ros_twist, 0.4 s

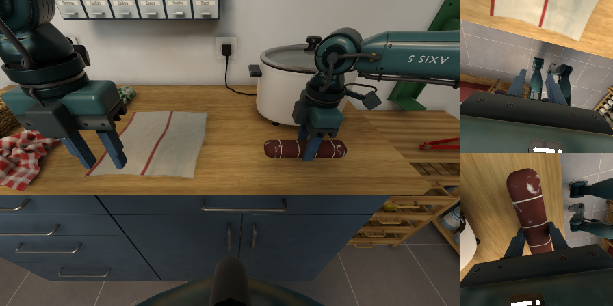R 463 -176 960, 1 0 -100, -100 0 -1, 46. L 338 203 1041, 0 0 -100, 0 -100 0, 40. Base. Head 0 42. Camera 113 0 1258, 74 0 -67, 0 -100 0

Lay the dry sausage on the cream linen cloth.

right_twist: {linear: {x: -0.002, y: 0.162, z: 0.047}, angular: {x: 0.00, y: 0.01, z: 0.00}}
right_gripper: {position: 0.043}
left_twist: {linear: {x: 0.000, y: 0.000, z: 0.000}, angular: {x: 0.00, y: 0.00, z: 0.00}}
left_gripper: {position: 0.040}
cmd_vel: {linear: {x: 0.000, y: 0.000}, angular: {z: 0.000}}
head: {pan: 0.00, tilt: 0.00}
